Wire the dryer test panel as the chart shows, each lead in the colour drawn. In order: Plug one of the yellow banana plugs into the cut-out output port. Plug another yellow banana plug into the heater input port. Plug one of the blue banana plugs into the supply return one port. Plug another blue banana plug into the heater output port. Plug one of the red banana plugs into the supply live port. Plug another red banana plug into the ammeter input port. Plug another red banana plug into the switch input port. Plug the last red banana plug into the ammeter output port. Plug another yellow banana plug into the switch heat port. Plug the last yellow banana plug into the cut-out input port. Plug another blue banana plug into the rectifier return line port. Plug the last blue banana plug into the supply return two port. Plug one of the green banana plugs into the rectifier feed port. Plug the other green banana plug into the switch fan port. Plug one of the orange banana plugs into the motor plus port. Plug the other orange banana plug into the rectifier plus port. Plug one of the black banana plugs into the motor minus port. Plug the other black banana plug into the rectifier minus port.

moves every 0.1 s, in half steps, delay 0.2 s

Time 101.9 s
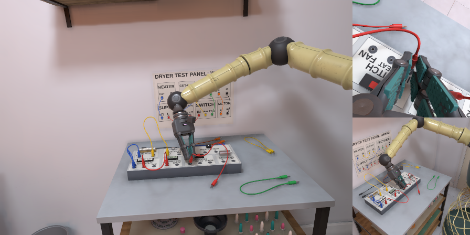C517 R506602454515582445404499472010e609510496

hold
hold
hold
hold
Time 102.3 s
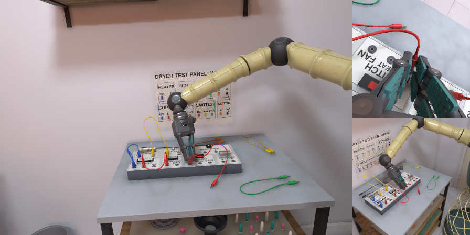C517 R506603454515582445404499472010e608511496

R499500504513500503500
R497498507528500507500
R497496507532500508500
R497496507532500508500
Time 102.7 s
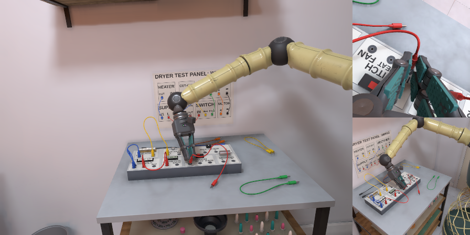C517 R506602455514585450404499472010e609506495

R498496509531500510500
R499496507531500510500
R498496506531500510500
R498496506532500508500
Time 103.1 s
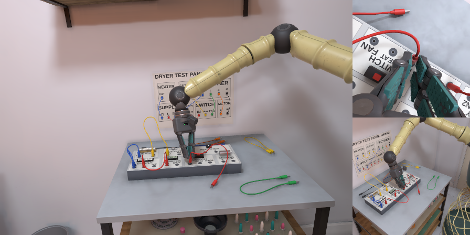C517 R505601456508595471404499472010e608494490

R499496504532500508500
R500494500532500508500
R501492496532500508500
R501494496529500508500
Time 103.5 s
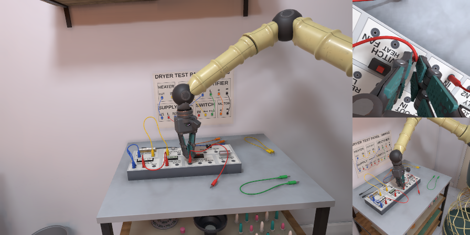C517 R505600457501600493404499472010e606481482

R501500498517500504500
R500508500
R502514501
R502518501
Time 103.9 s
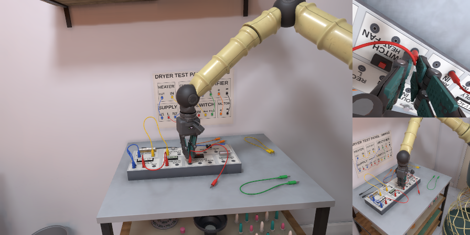C517 R505600456497599510404500472010e602474475

R501520498
R501522498
R501518498
hold
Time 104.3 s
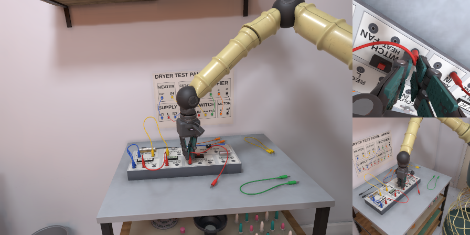C517 R505601457497599510404500473010e602474476

hold
R501510498
R500506500500500500515
hold
R501502498
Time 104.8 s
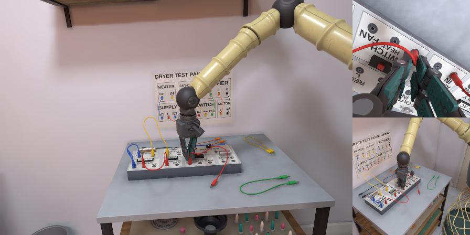C517 R505602457497600509404500473010e602475476

R501498498
R500494500
R500480500501498498500
R500458497503492500505
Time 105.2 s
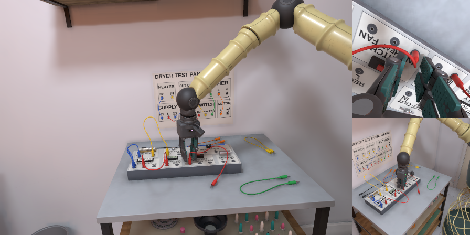C517 R505602457497599509404499473025e602474476

R505434491503474503500
R511422486505454504508
R515432481507440503500
R519454474507434503500
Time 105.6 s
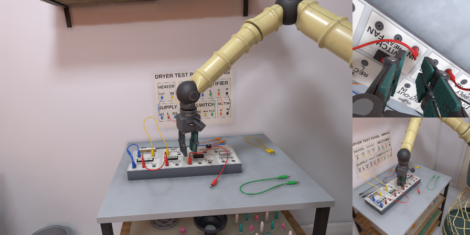C517 R506591456494599511409499459032e609469476

R521472468506434505500
R522482466505436507500
R521490471503446505500
R517496475502458504500
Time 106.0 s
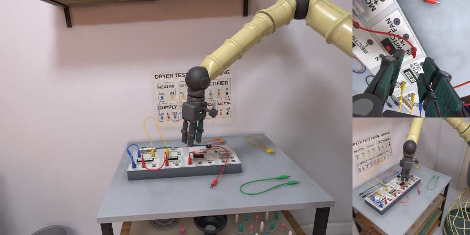C517 R510582450485598512438500421033e619468479

R512500482502472504500
R511500486500478503500
R511500486500476503500
R517502483500468503500
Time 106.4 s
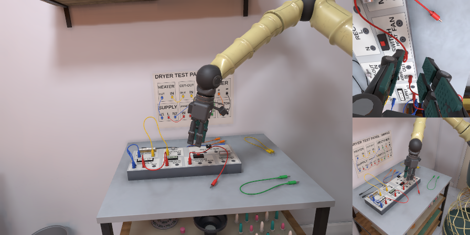C517 R514581445479597508463500407033e624469482

R522510476501454506500
R527518470501442508500
R528528469500436510500
R527534470498434509500
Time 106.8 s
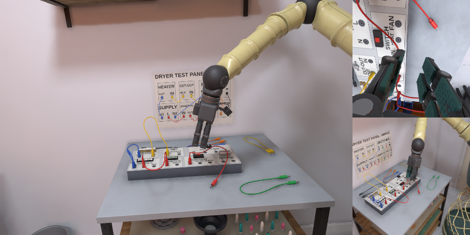C517 R518583440474596502492500400033e631474488

R527546473497434507500
R525554476497434507500
R523558478495436506500
R520558482495442506500
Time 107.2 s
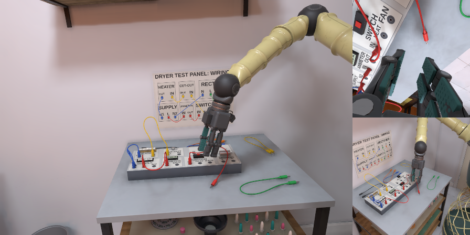C517 R524591434470595487541500409033e637488497

R514548486495454506500
R509530492496470505500
R504514495499486502500
hold
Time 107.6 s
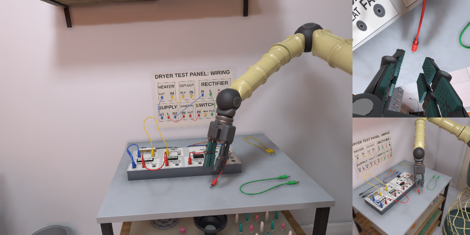C517 R528602431474593473573500431033e638502502

hold
hold
R500518500501498498495
R497536500503498497491
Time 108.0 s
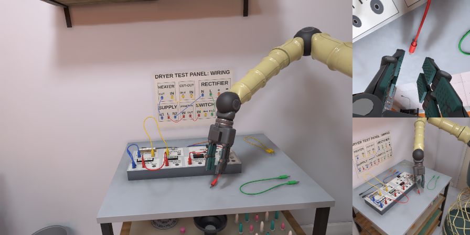C517 R528603431474592472575500434033e638502502

R493544499504500495500
R492540501
R496532499
R500524500
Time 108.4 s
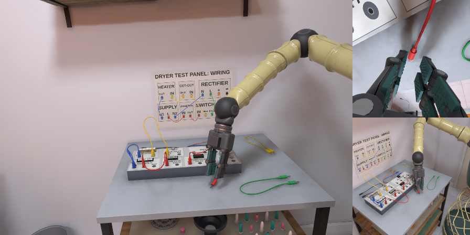C517 R527611431477594473576500434024e632505502

R500512500
hold
hold
R500498500501498498476
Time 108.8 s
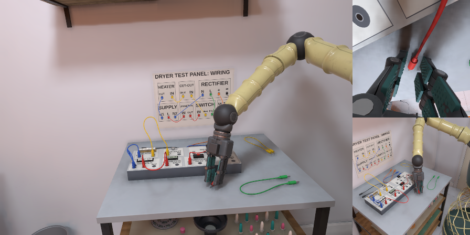C517 R527615431477594473575500434024e631506502

hold
R498500499500500500500
hold
R501498498
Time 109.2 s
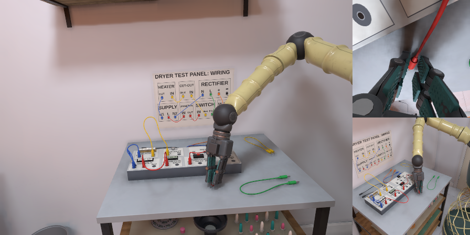C517 R527615431478594474576500435011e631506502

R500488500
R500474500
R500458500
R498450499
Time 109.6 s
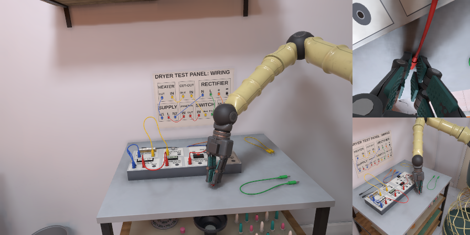C517 R526613431477594474576500435011e632505502

R498456499
R500468500
R500484500
hold
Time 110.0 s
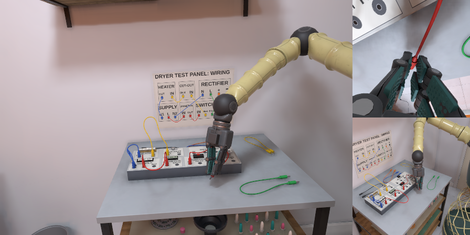C517 R526604431477594474576500435011e635501501

hold
R496494499501508498500
R491488495505518497500
R484480492509530492500
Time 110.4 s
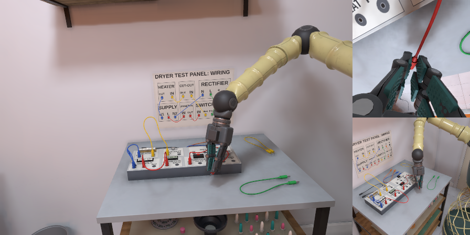C517 R526602431477594474575500434011e635500501

R478472492509540489500
R474468494510546488500
R475470495510550485500
R474472494508550484500
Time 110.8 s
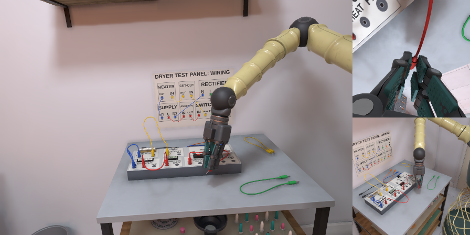C517 R523598430478596484556500417011e626487494

R473472496505550484500
R476472498504548485500
R476474501503548484500
R475474503501548483500
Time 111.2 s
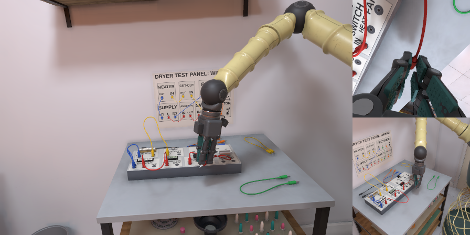C517 R517592429486599496522499402011e615476483

R473476504501548483500
R477478507498550483500
R478480508498550483500
R478482511495548483500
